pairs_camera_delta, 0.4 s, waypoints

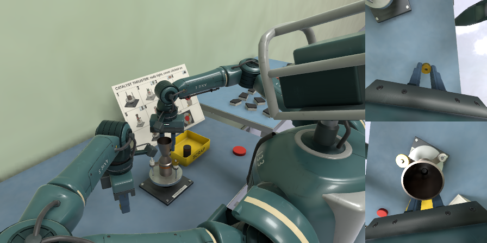R -51 90 913, 0 87 49, -100 -1 2, 22. L -148 209 664, -1 86 50, 36 47 -81, 22. Base. Camera 672, 0 -86 -50

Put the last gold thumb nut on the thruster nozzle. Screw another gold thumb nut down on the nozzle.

R: position x=-1 y=+1 z=-1 rotation rx=+0.1 ry=+24.3 rz=+14.1 grip=-8 | L: position x=+0 y=+0 z=+0 rotation rx=+0.0 ry=+0.0 rz=+0.0 grip=-10 | base forward=+0 left=+0 turn_left=+0.0
